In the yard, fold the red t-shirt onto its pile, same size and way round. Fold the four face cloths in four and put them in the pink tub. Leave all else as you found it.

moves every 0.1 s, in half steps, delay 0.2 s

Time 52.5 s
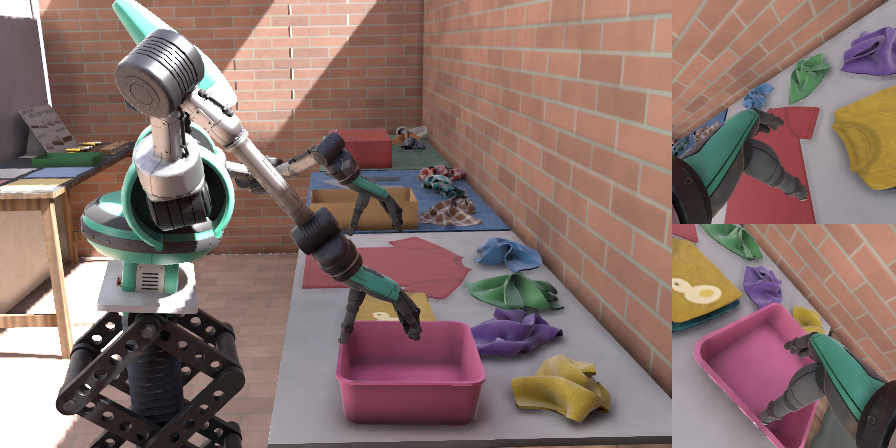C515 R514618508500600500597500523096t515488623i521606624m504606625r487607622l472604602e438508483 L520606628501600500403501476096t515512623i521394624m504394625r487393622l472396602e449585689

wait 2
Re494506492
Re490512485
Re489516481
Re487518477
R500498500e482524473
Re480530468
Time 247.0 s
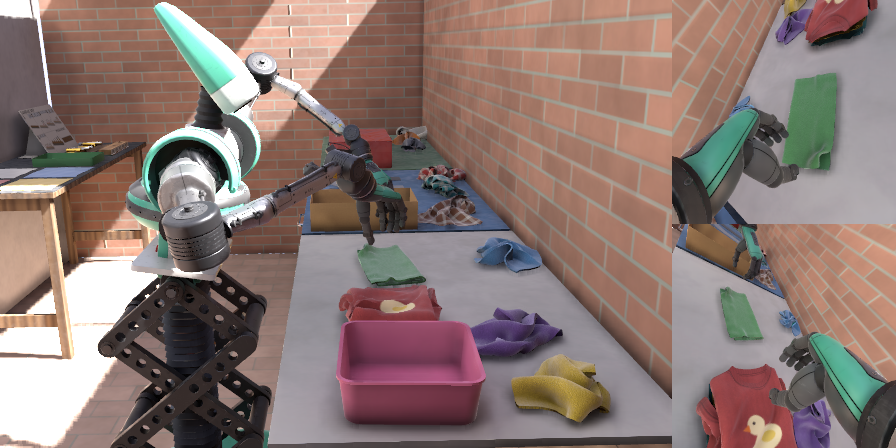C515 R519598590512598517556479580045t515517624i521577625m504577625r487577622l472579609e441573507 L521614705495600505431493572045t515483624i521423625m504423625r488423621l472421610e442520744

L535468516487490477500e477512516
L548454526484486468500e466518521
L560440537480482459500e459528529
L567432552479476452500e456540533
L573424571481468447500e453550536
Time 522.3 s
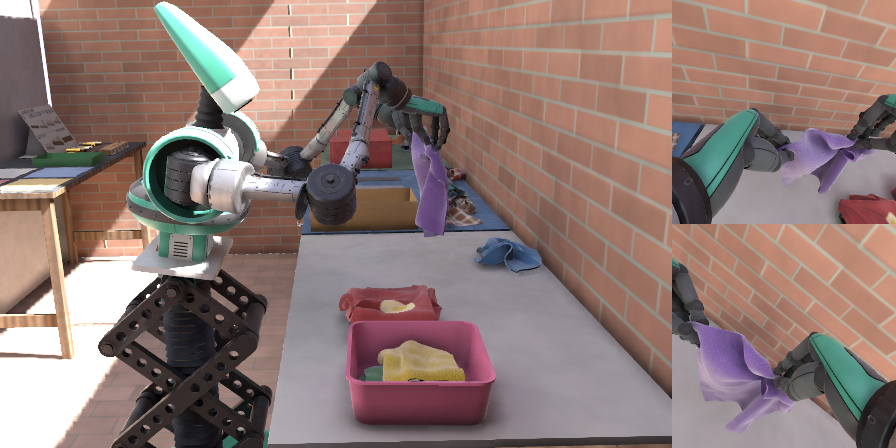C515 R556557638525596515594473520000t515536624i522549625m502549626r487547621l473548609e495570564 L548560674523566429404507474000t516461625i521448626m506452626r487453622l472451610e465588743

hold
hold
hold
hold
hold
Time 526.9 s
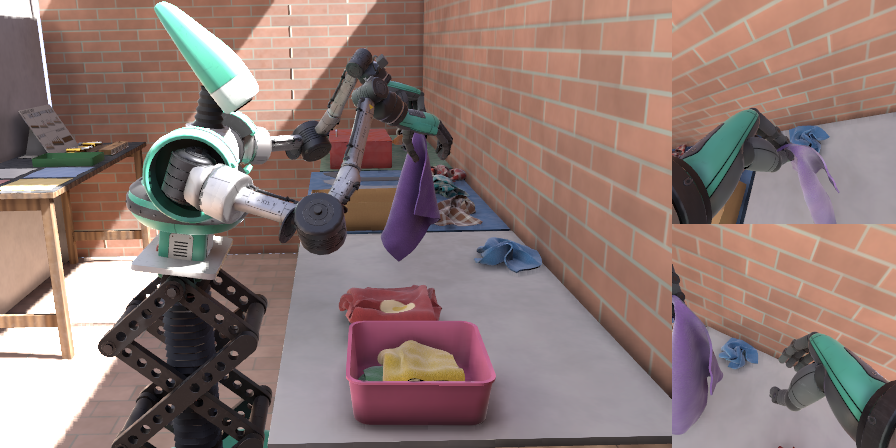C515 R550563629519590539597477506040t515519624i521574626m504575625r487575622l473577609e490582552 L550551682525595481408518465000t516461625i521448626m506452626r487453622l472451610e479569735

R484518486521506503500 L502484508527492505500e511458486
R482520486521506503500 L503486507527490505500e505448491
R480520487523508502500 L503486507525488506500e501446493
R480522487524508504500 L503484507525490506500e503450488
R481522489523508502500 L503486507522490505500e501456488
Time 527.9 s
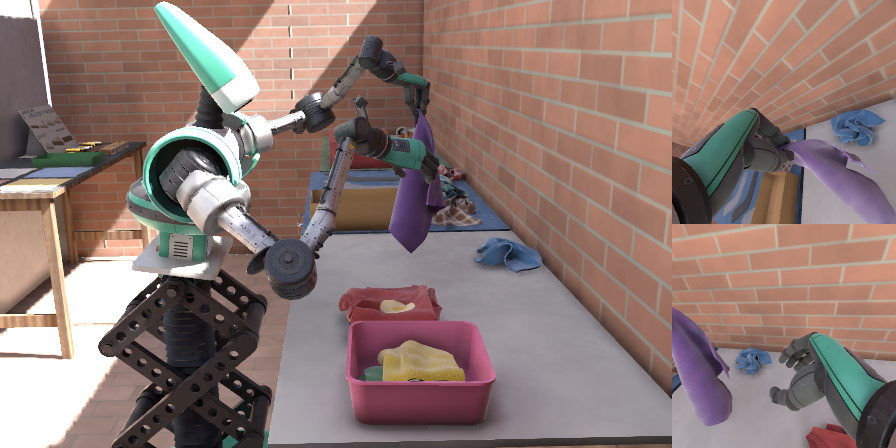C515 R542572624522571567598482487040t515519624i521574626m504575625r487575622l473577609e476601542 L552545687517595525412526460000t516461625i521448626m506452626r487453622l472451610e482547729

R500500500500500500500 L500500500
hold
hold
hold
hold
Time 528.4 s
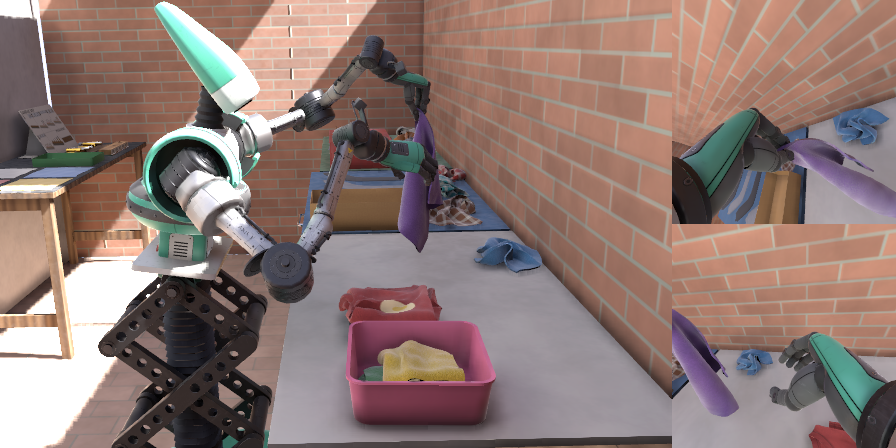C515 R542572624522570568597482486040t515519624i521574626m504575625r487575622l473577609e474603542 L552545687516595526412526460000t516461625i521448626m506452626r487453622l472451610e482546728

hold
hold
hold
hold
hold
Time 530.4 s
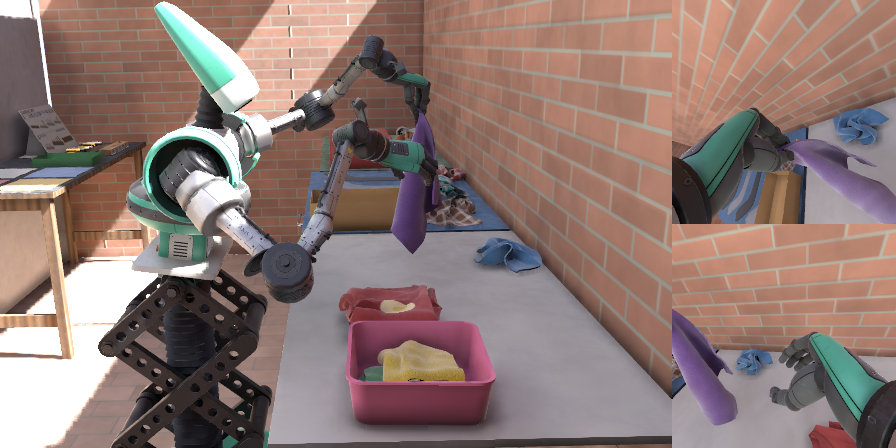C515 R542572624522570568597482486040t515519624i521574626m504575625r487575622l473577609e474603542 L552545687516595526412526460000t516461625i521448626m506452626r487453622l472451610e482546728

hold
hold
hold
hold
hold
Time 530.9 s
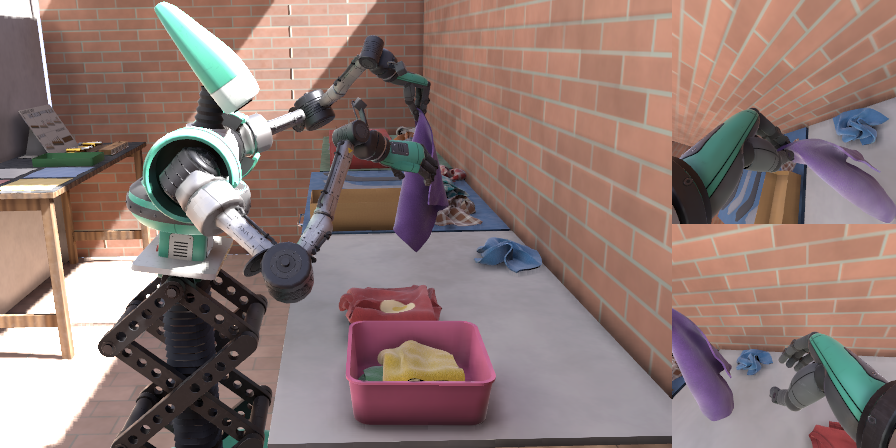C515 R542572624522570568597482486040t515519624i521574626m504575625r487575622l473577609e474603542 L552545687516595526412526460000t516461625i521448626m506452626r487453622l472451610e482546728

hold
hold
hold
hold
hold
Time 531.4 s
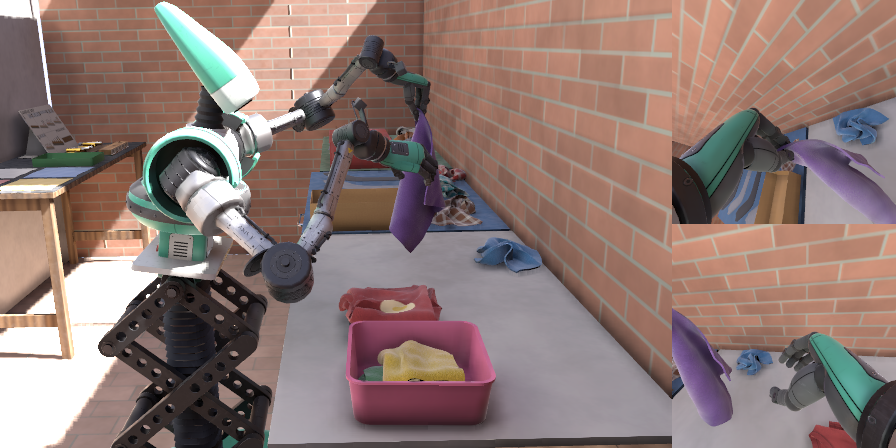C515 R542572624522570568597482486040t515519624i521574626m504575625r487575622l473577609e474603542 L552545687516595526412526460000t516461625i521448626m506452626r487453622l472451610e482546728

hold
hold
hold
hold
hold
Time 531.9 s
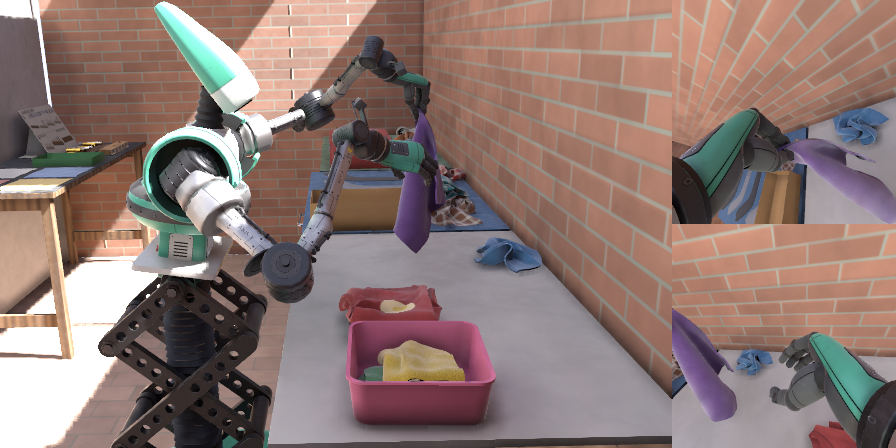C515 R542572624522570568597482486040t515519624i521574626m504575625r487575622l473577609e474603542 L552545687516595526412526460000t516461625i521448626m506452626r487453622l472451610e482546728

hold
hold
hold
hold
hold
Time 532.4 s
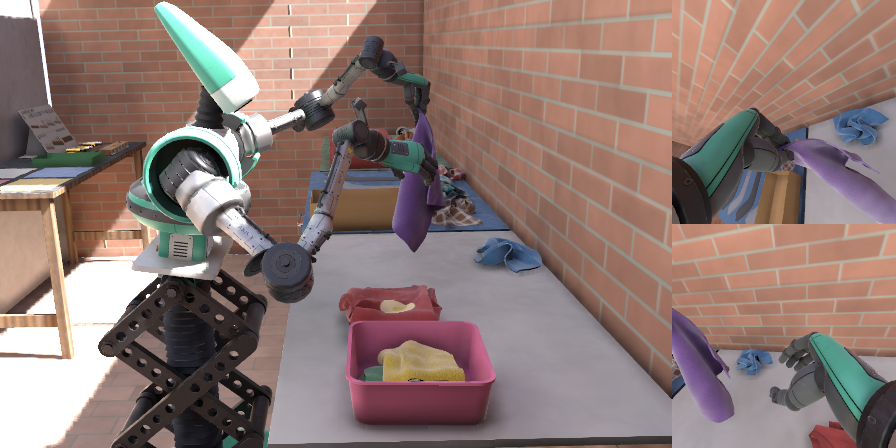C515 R542572624522570568597482486040t515519624i521574626m504575625r487575622l473577609e474603542 L552545687516595526412526460000t516461625i521448626m506452626r487453622l472451610e482546728

hold
hold
hold
hold
hold
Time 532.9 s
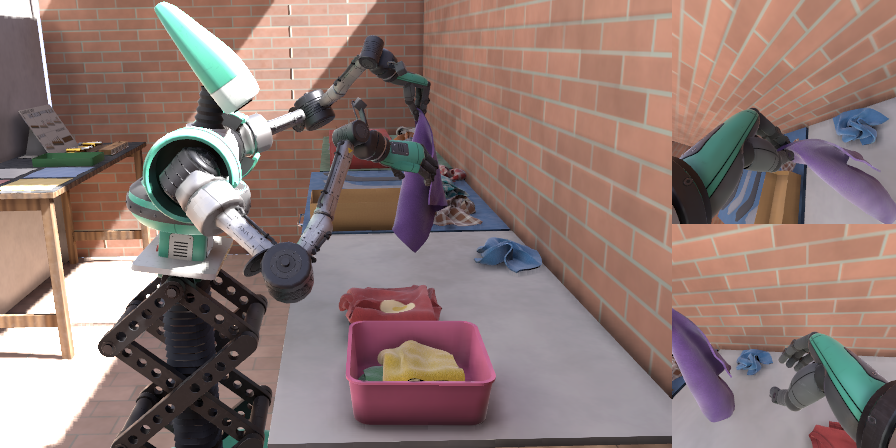C515 R542572624522570568597482486040t515519624i521574626m504575625r487575622l473577609e474603542 L552545687516595526412526460000t516461625i521448626m506452626r487453622l472451610e482546728

hold
hold
hold
hold
hold
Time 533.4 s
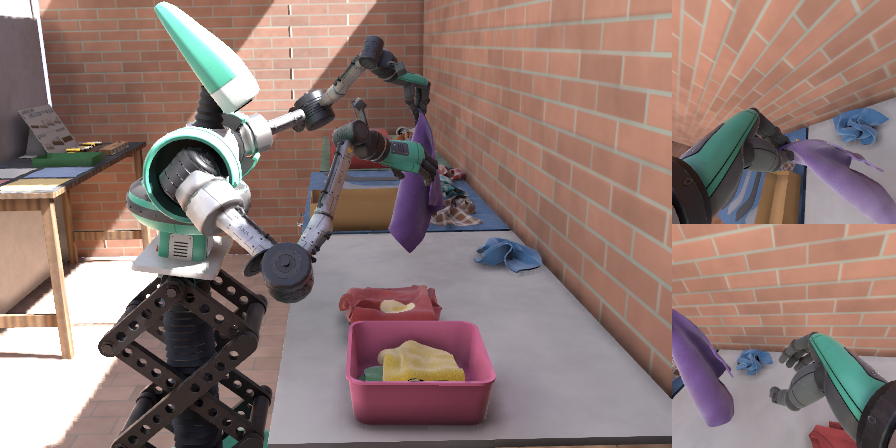C515 R542572624522570568597482486040t515519624i521574626m504575625r487575622l473577609e474603542 L552545687516595526412526460000t516461625i521448626m506452626r487453622l472451610e482546728

hold
hold
hold
hold
hold
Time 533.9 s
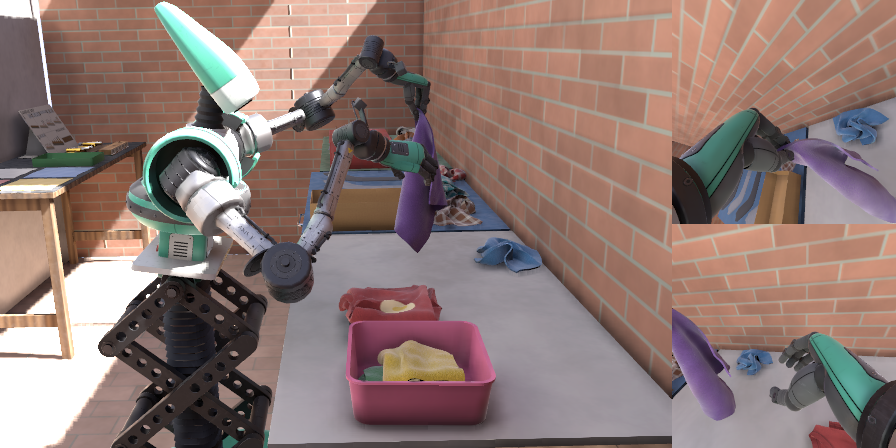C515 R542572624522570568597482486040t515519624i521574626m504575625r487575622l473577609e474603542 L552545687516595526412526460000t516461625i521448626m506452626r487453622l472451610e482546728

hold
hold
hold
hold
hold
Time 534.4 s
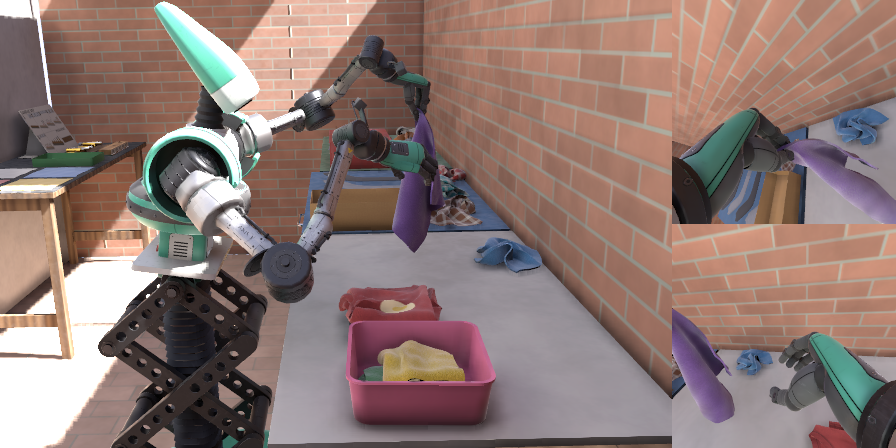C515 R542572624522570568597482486040t515519624i521574626m504575625r487575622l473577609e474603542 L552545687516595526412526460000t516461625i521448626m506452626r487453622l472451610e482546728

hold
hold
hold
hold
hold
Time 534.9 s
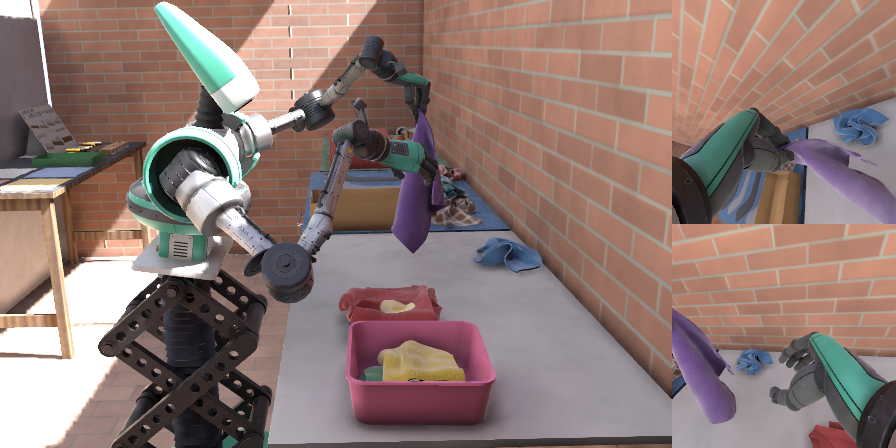C515 R542572624522570568597482486040t515519624i521574626m504575625r487575622l473577609e474603542 L552545687516595526412526460000t516461625i521448626m506452626r487453622l472451610e482546728

hold
hold
hold
hold
hold
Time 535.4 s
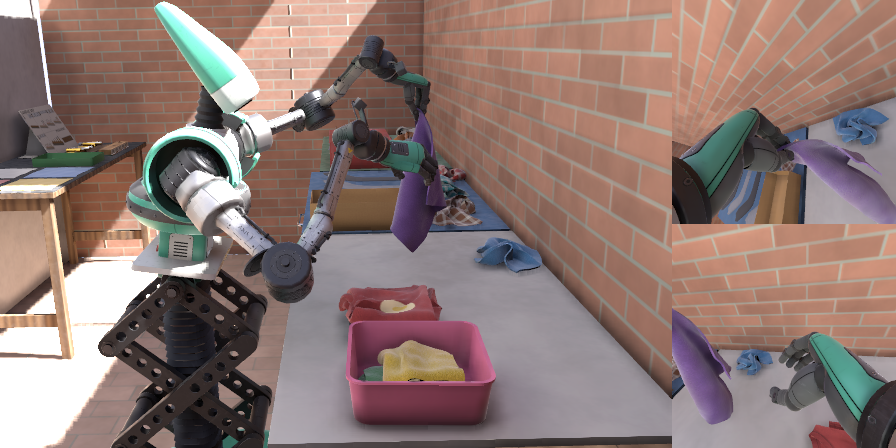C515 R542572624522570568597482486040t515519624i521574626m504575625r487575622l473577609e474603542 L552545687516595526412526460000t516461625i521448626m506452626r487453622l472451610e482546728

hold
hold
hold
hold
hold
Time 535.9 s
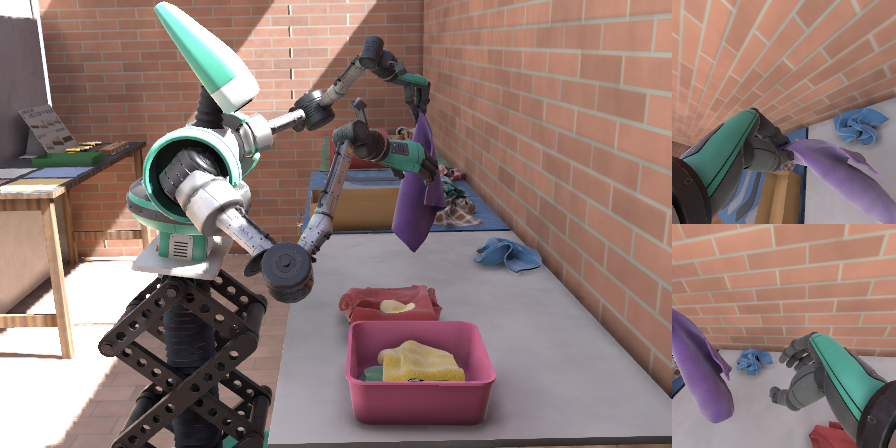C515 R542572624522570568597482486040t515519624i521574626m504575625r487575622l473577609e474603542 L552545687516595526412526460000t516461625i521448626m506452626r487453622l472451610e482546728

hold
hold
hold
hold
hold
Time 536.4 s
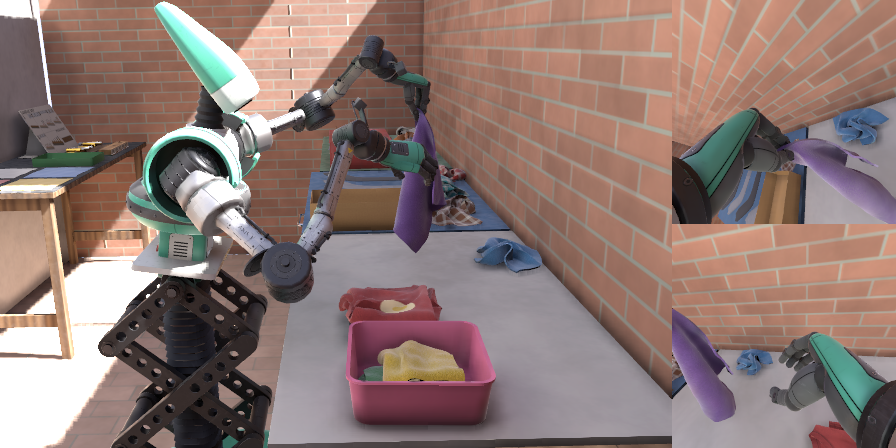C515 R542572624522570568597482486040t515519624i521574626m504575625r487575622l473577609e474603542 L552545687516595526412526460000t516461625i521448626m506452626r487453622l472451610e482546728

hold
hold
R501500502
R504504509503504501500e504496500
R511508523507510501500e507492501
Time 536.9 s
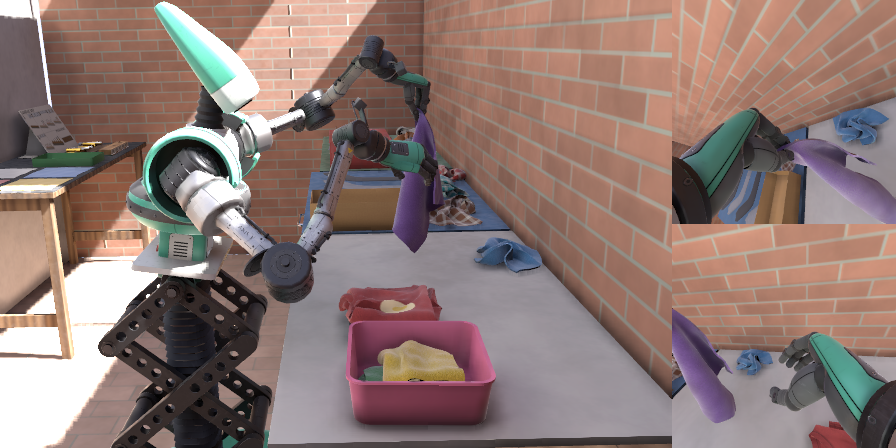C515 R542572624522570568597482486040t515519624i521574626m504575625r487575622l473577609e474603542 L552545687516595526412526460000t516461625i521448626m506452626r487453622l472451610e482546728

R522514540513514498500e512490505
R527520556517516498500e516486510
R525528566521518497500e520484513
R522532572522518494500e521480512
R516538574522514491500e521480512
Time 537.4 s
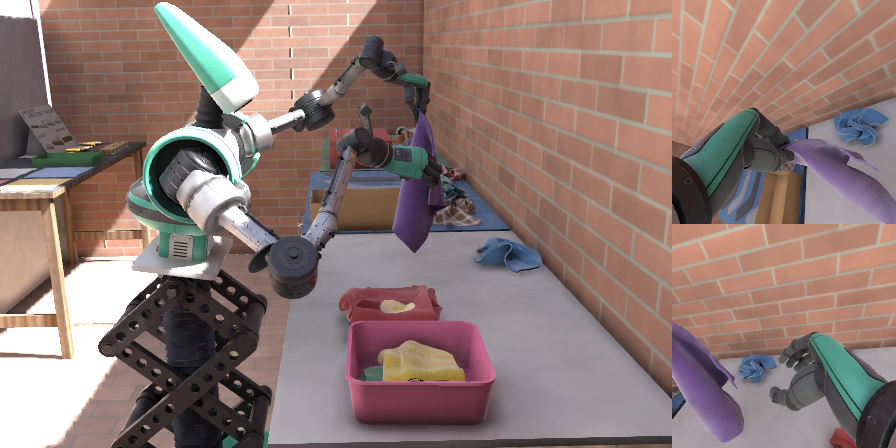C515 R547576634530563572595484474040t515519624i521574626m504575625r487575622l473577609e477600543 L552545687516595526412526460000t516461625i521448626m506452626r487453622l472451610e482546728

R510542571522508490500e519480511
R502542564521504488500e515480508
R495540554517500489500e512482507
R491534542513496494500e512486505
R492524529509496496500e508490503
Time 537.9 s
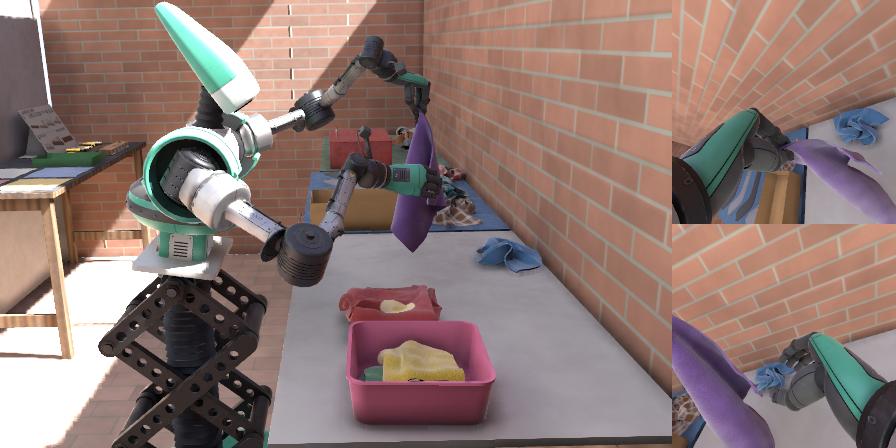C515 R551586652541546579591482463040t515519624i521574626m504575625r487575622l473577609e482595546 L552545687516595526412526460000t516461625i521448626m506452626r487453622l472451610e482546728

R495512513e503494501
hold
hold
hold
R500500500
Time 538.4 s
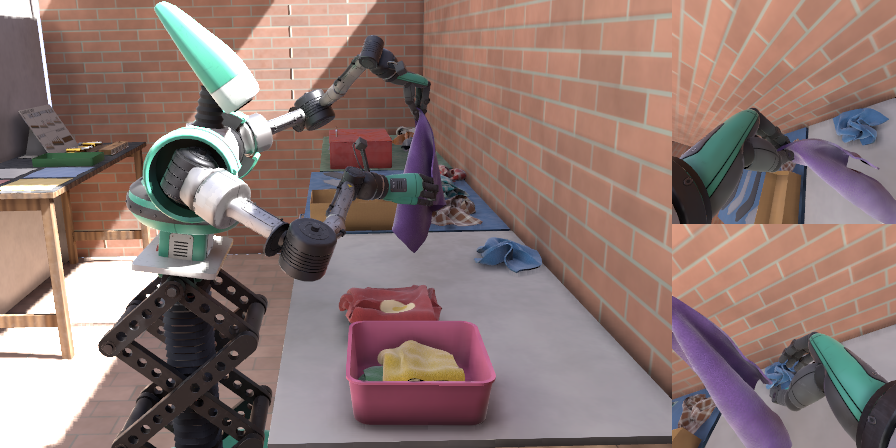C515 R549590657541541582591482464040t515519624i521574626m504575625r487575622l473577609e483593547 L552545687516595526412526460000t516461625i521448626m506452626r487453622l472451610e482545728

hold
hold
hold
hold
hold
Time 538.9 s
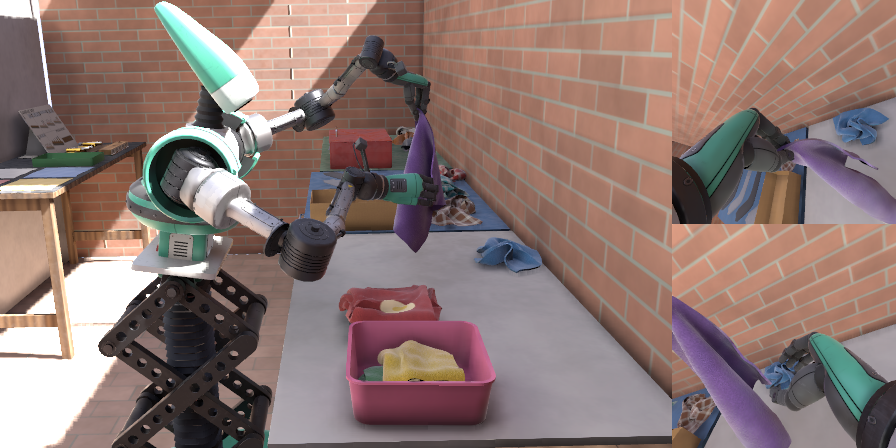C515 R549590657541541582591482464040t515519624i521574626m504575625r487575622l473577609e483593547 L552545687516595526412526460000t516461625i521448626m506452626r487453622l472451610e482546728

hold
hold
hold
hold
hold
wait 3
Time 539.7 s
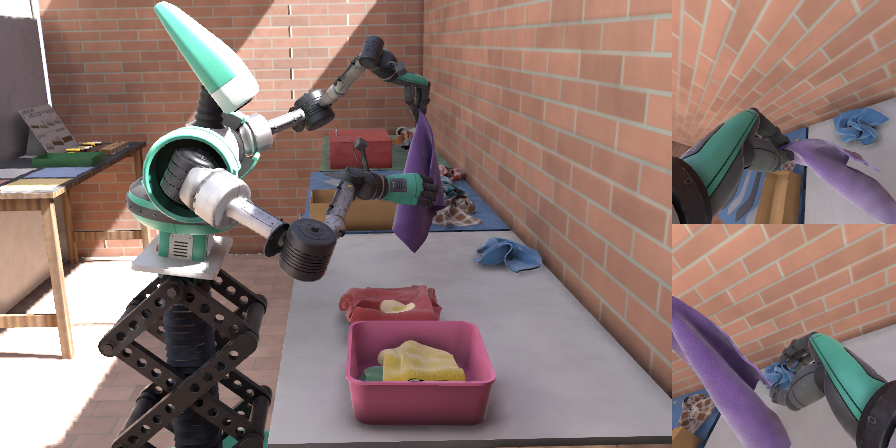C515 R549590657541541582591482464040t515519624i521574626m504575625r487575622l473577609e483593547 L552545687516595526412526460000t516461625i521448626m506452626r487453622l472451610e482545728

hold
hold
hold
hold
hold
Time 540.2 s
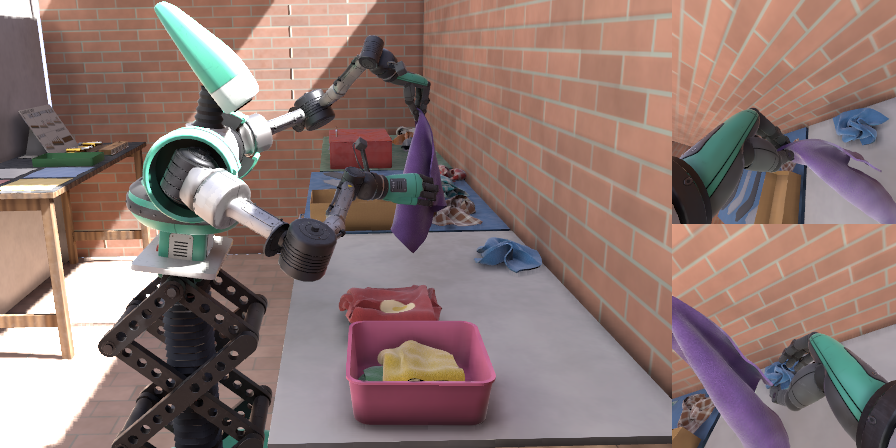C515 R549590657541541582591482464040t515519624i521574626m504575625r487575622l473577609e483593547 L552545687516595526412526460000t516461625i521448626m506452626r487453622l472451610e482545728

hold
hold
hold
hold
hold
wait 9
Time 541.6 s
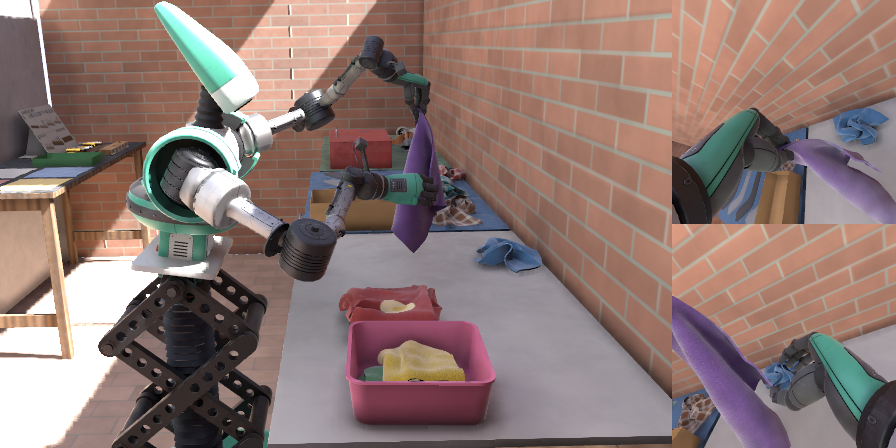C515 R549590657541541582591482464040t515519624i521574626m504575625r487575622l473577609e483593547 L552545687516595526412526460000t516461625i521448626m506452626r487453622l472451610e482545728

hold
hold
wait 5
R504504509t500504500i500496500m500497500r500496500l500496500
R509508518500502500500i500497499m500499500
R515514526500504500500t501515497i500492498m500497499
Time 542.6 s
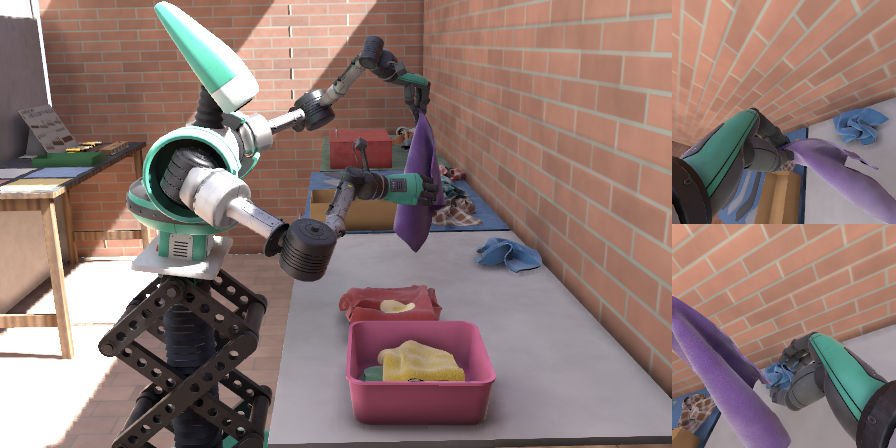C515 R549590657541541582591482464040t515519624i521574626m504575625r487575622l473577609e483593547 L552545687516595526412526460000t516461625i521448626m506452626r487453622l472451610e482545728

R518516531500506500500t501500500i500499500m500500501
R522518536500506500500t501509499i500495500m500497500
R523516538500506500500t499494502i500502501m500499501e516506546
R523516538500506500500t499496501m500498500e513504545
R522516536500506500500e511504546
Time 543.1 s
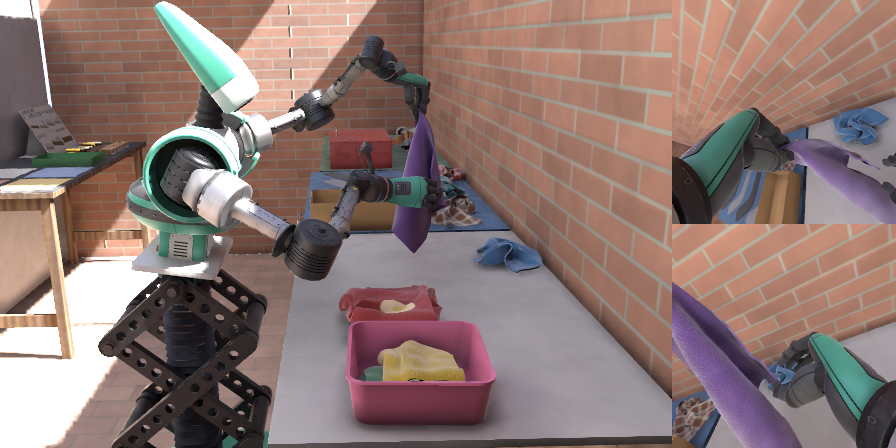C515 R554594665544541580590482460026t516529623i521567625m504571625r487571622l473573609e486596556 L552545687516595526412526460000t516461625i521448626m506452626r487453622l472451610e482545728

R521514534
R517514530500504500500
R513510523
R511508517
R506502508500502500500
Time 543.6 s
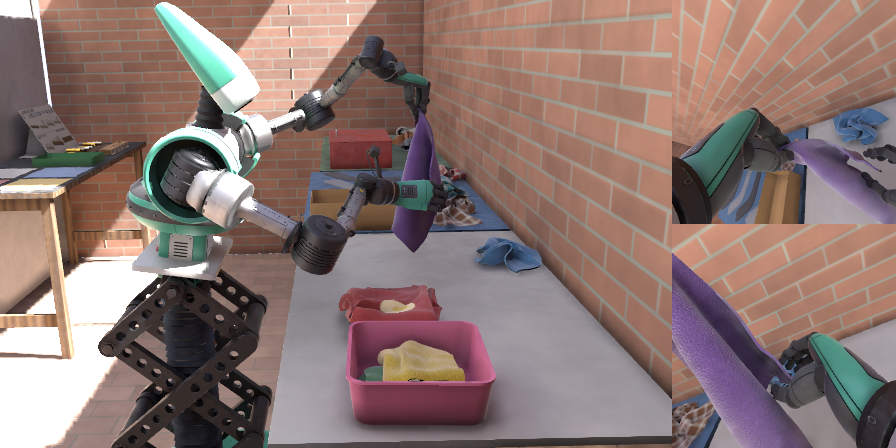C515 R560598674547541578588482457032t515523624i521570625m504570625r487571622l473573609e488597567 L552545687516595526412526460000t516461625i521448626m506452626r487453622l472451610e482546728

hold
hold
hold
hold
hold
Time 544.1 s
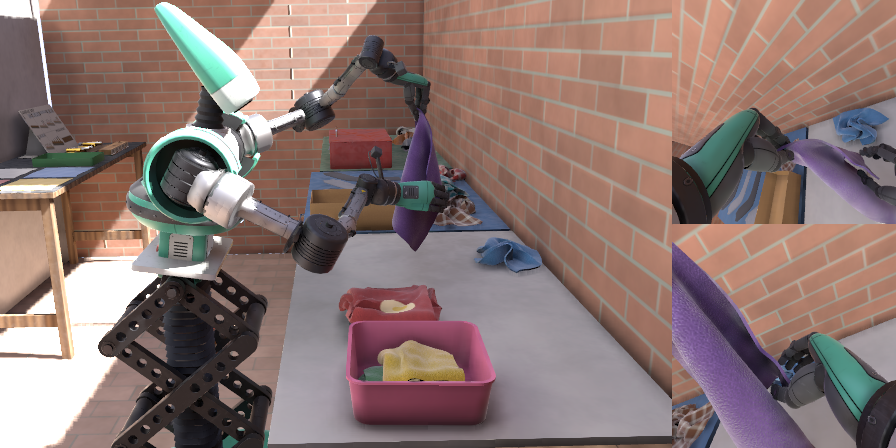C515 R561599675547541578588482456032t515523624i521570625m504570625r487571622l473573609e488597570 L552545687516595526412526460000t516461625i521448626m506452626r487453622l472451610e482546728

hold
hold
hold
hold
hold
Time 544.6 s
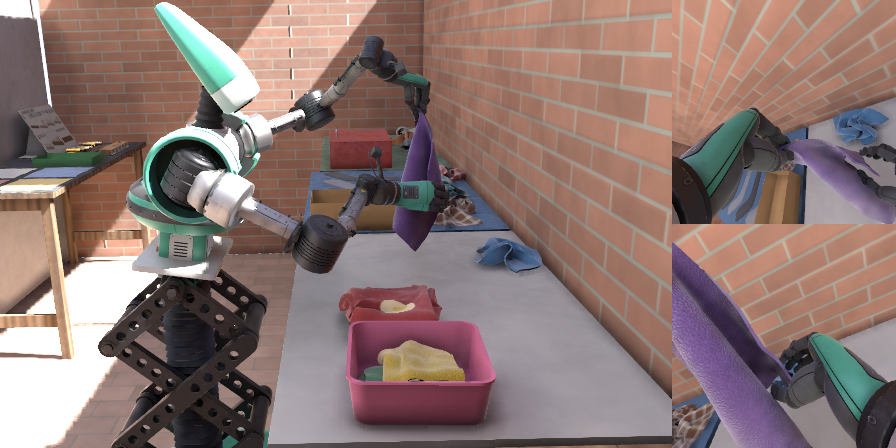C515 R561599675547541578588482456032t515523624i521570625m504570625r487571622l473573609e488597570 L552545687516595526412526460000t516461625i521448626m506452626r487453622l472451610e482546728

hold
hold
hold
hold
hold
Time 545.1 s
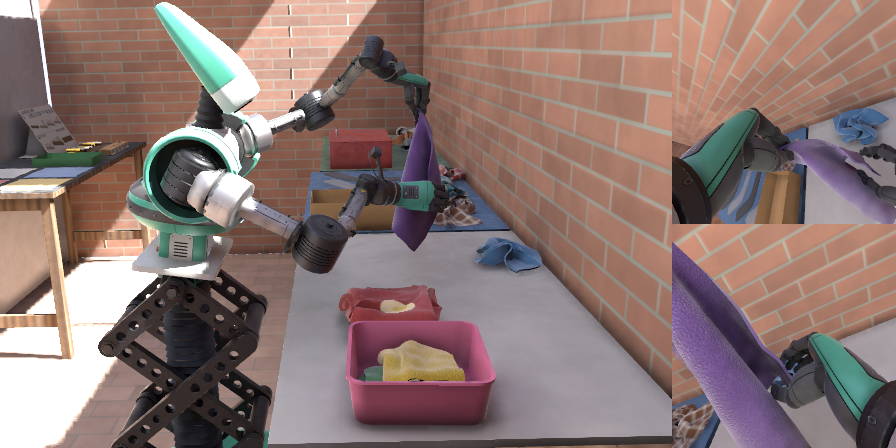C515 R561599675547541578588482456032t515523624i521570625m504570625r487571622l473573609e488597570 L552545687516595526412526460000t516461625i521448626m506452626r487453622l472451610e482546728

hold
hold
hold
hold
Rt500502500i500499500m500499500r500499500l500499500
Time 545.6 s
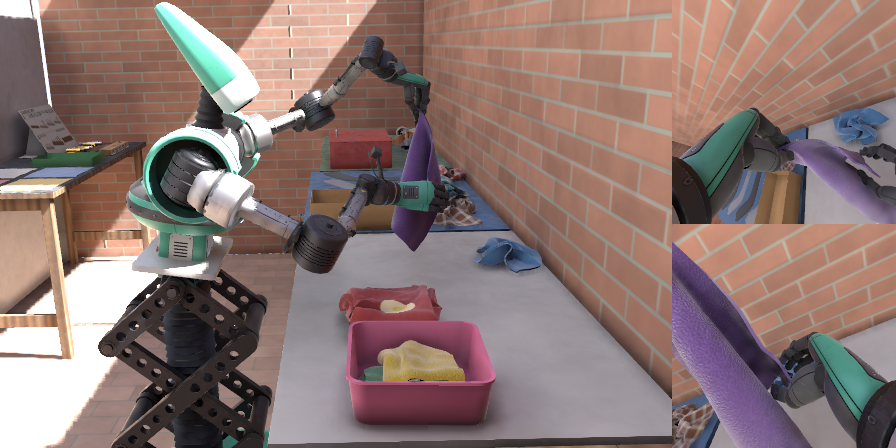C515 R561599675547541578588482456032t515523624i521570625m504570625r487571622l473573609e488597570 L552545687516595526412526460000t516461625i521448626m506452626r487453622l472451610e482546728

Rt500506500i500495500m500495500r500495500l500495500
hold
Rt500505500i500495500m500495500r500495500l500495500
Rt500505500i500495500m500495500r500495500l500495500
Ri500495500m500495500r500495500l500495500
Rt500504500i500495500m500495500r500495500l500495500
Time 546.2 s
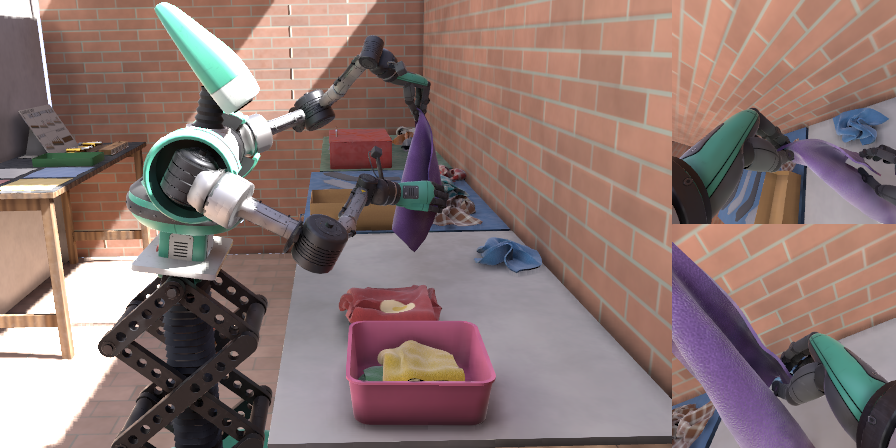C515 R561599675547541578588482456021t515529624i521565625m504565625r487566622l473568609e488597570 L552545687516595526412526460000t516461625i521448626m506452626r487453622l472451610e482546728

Rt500505500i500495500m500495500r500495500l500495500
Ri500495500m500495500r500495500l500495500
Rt500505500i500495500m500495500r500495500l500495500
Rt500505500i500495500m500495500r500495500l500495500
Rt500505500i500494500m500495500r500495500l500495500
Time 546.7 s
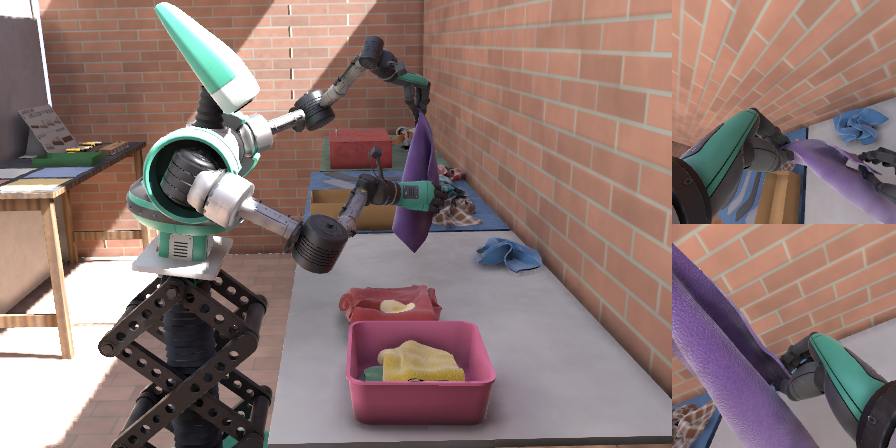C515 R561599675547541578588482456007t515536625i521557626m504557625r487558622l473560609e488597570 L552545687516595526412526460000t516461625i521448626m506452626r487453622l472451610e482546728

Rt500506499i500494499m500494499r500494500l500495500
Rt500509499i500492498m500494499r500494500l500495500
Rt500507498i499495498m500498499l500495500
Rt502522492i498487495m500494497
Rt504536483i497479491m501489494
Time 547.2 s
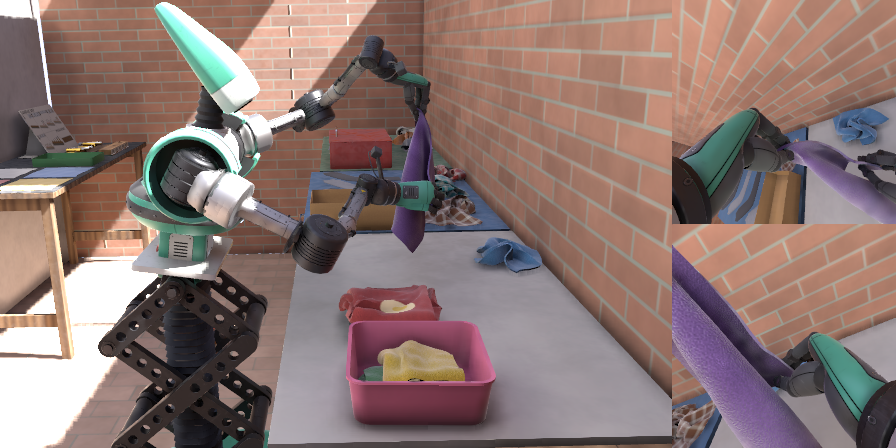C515 R561599675547541578588482456001t515537626i522554627m504552626r487550622l473552609e488597570 L552545687516595526412526460000t516461625i521448626m506452626r487453622l472451610e482546728

Rt506544477i497476489m501487493
hold
hold
hold
hold
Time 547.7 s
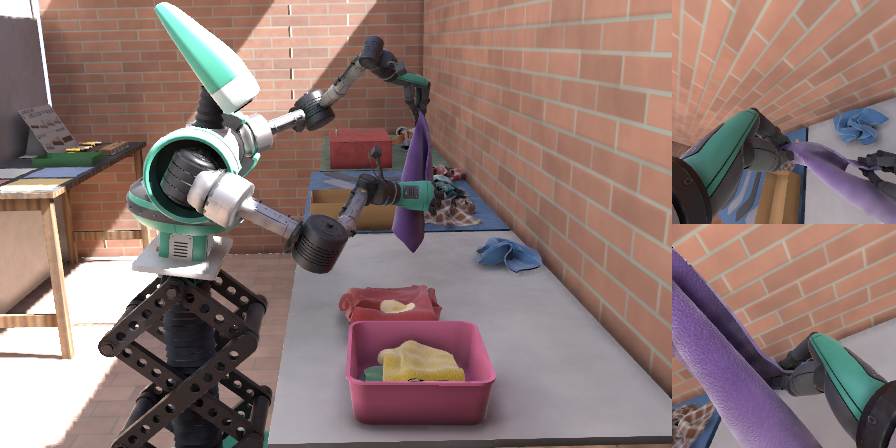C515 R561599675547541578588482456000t515537626i522552626m505551626r487547622l473549609e488597570 L552545687516595526412526460000t516461625i521448626m506452626r487453622l472451610e482546728

hold
R492494493496498500500 L491498504500502500500
R485490483488494499500 L485498510500508500500e485496523
R478484473482492500500e502490481 L478498515497512499500e471494536
R473480471479492499500e507468459 L473498518496514500500e468498540
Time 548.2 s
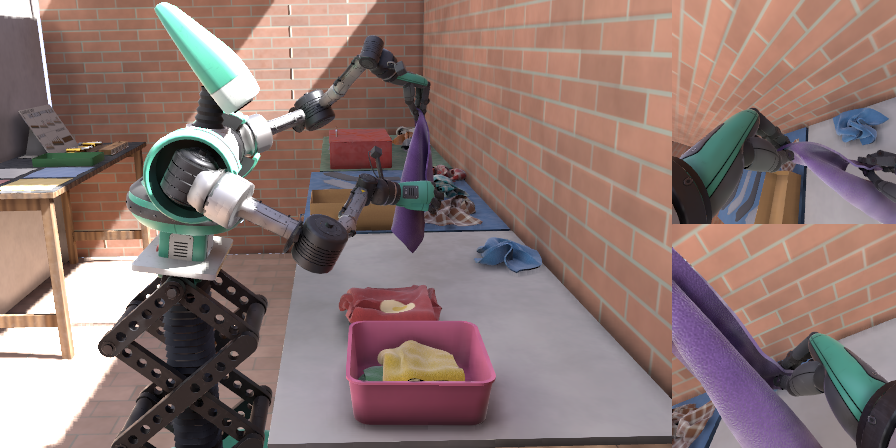C515 R560599675547542578588481457000t515537626i522552626m505551626r487547622l473549609e488597569 L552545687516595526412526460000t516461625i521448626m506452626r487453622l472451610e482546729

R467478469478490500500 L469498519496516500500
R470476466475490499500 L471498518496518500500
R468476467475488499500 L470500517496520500500
R468474467475490499500 L470500517496520500500
R467474469476490501500 L470502517496518500500
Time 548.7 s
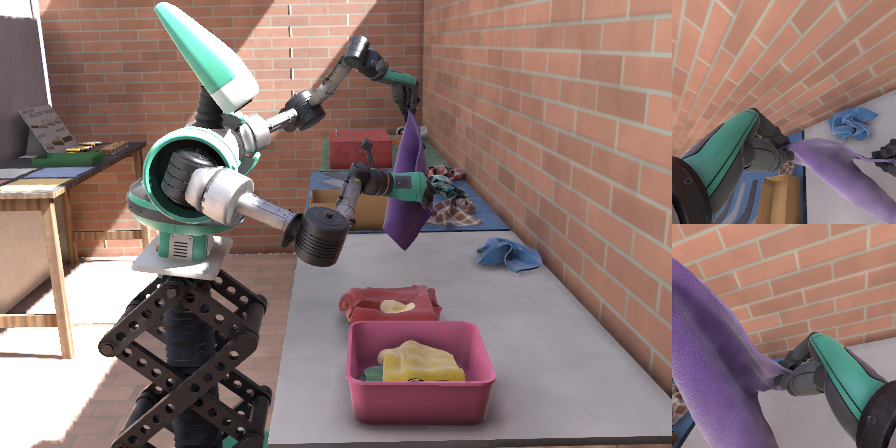C515 R553594667542555572591474468000t515537626i522552626m505551626r487547622l473549609e490590559 L545545692520596521408526471000t516461625i521448626m506452626r487453622l472451610e474547738

R465474470474490502500 L470506517496518500500
R465472470473490500500e500456469 L470510517496518500500
R466472472475488499500e499454471 L472512516496518500500
R467472474476488501500 L471516514496518500500
R467474474476490501500 L472516511496518500500
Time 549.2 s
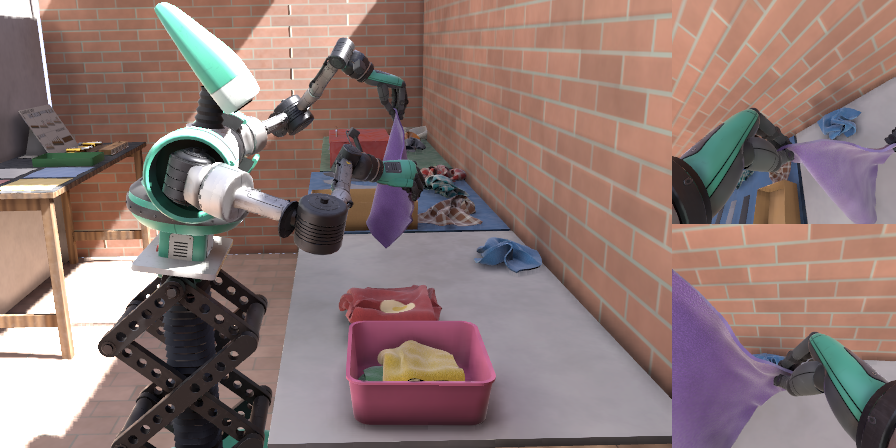C515 R544588658536570561593468482000t515537626i522552626m505551626r487547622l473549609e490580550 L538546696524596514404525487000t516461625i521448626m506452626r487453622l472451610e464551748

R465472475476490501500 L471518510496518500500
R466474476474490502500 L471520510496518500500
R466474476474490502500 L471524510496518500500
R465474479475488499500 L473524509496518500500
R466474481475490499500 L472526507497518499500
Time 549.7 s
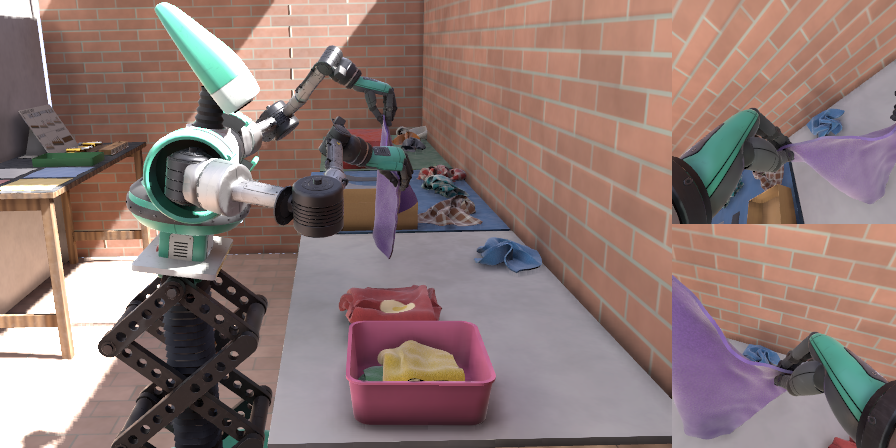C515 R536582651531582548594466498000t514538625i522552626m505551626r487547622l473549609e489570545 L531551698526596507403526502000t516461625i521448626m506453626r487453622l472451610e452556755

R464474482475490499500 L473528504496518500500
R463474484475490499500e498460496 L473528504496518500500
R464474486475490499500e498458501 L474530502496518500500
R465474488475490499500 L473530500496518500500
R465476488476490501500 L473532500496518500500
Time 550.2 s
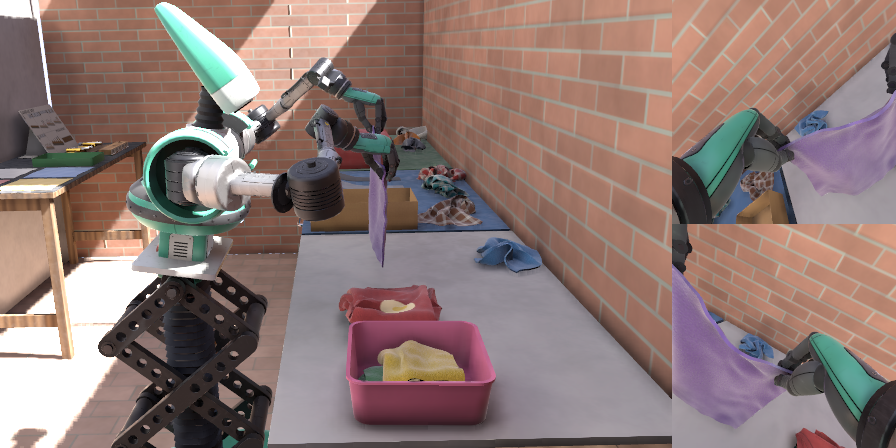C515 R526576645528591531593466515000t514538625i522552626m505551626r487547622l473549609e488561543 L524558700527596499405526516000t516461625i521448626m506453626r487453622l472451610e437559760

R469480491476490501500 L477530498496516500500
R474482493480492501500 L480528496496514500500
R479484494485494501500 L483522497497512499500
R482488495489496501500 L488516499498510501500
R490494498494498501500 L493508499
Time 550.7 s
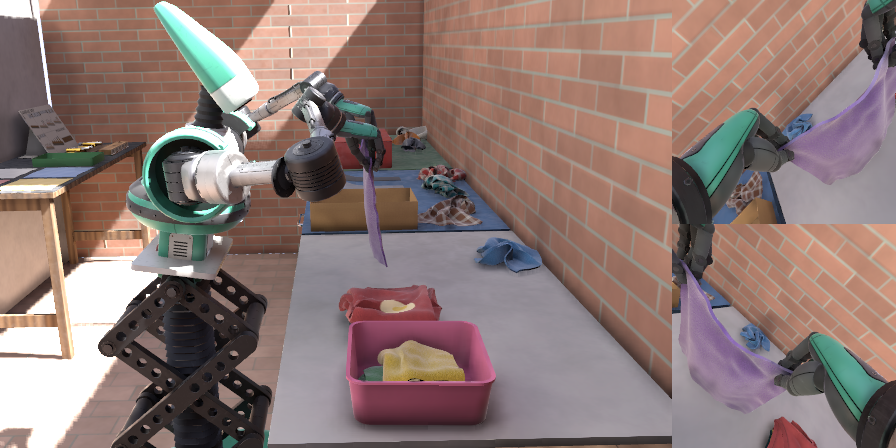C515 R518570642527595514591470529000t514538625i522552626m505551626r487547622l473549609e488553545 L517566699526596492408528529000t516461625i521448626m506453625r487453622l472451610e423559762

R497498499
hold
hold
hold
hold
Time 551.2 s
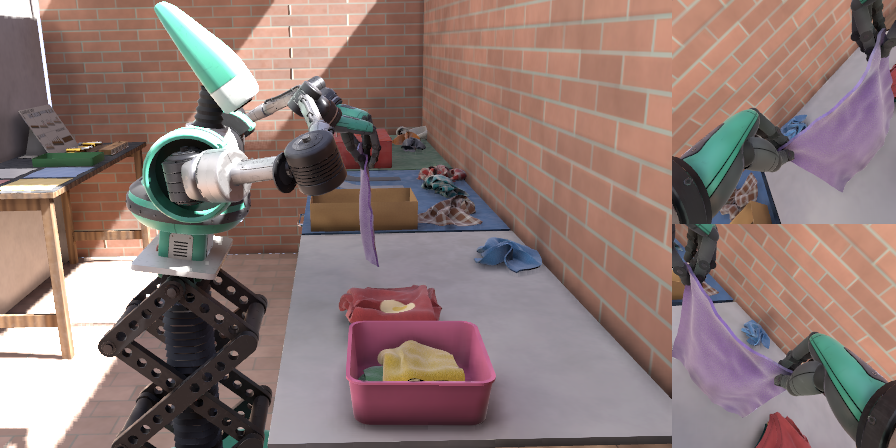C515 R516569641526596510591473532000t514538626i522552626m505551626r487547622l473549609e489551546 L516569699526596490410527533000t516461625i521447626m506453625r487453622l472451610e419559761

hold
hold
hold
hold
hold
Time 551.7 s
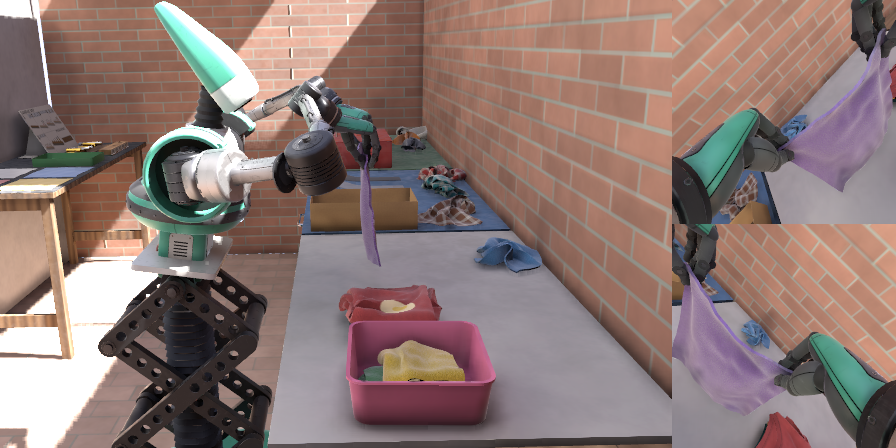C515 R516569641526596510591473532000t514538626i522552626m505551626r487547622l473549609e489551546 L516569699526596490410527533000t516461625i521447626m506453625r487453622l472451610e419559761

hold
hold
hold
hold
hold
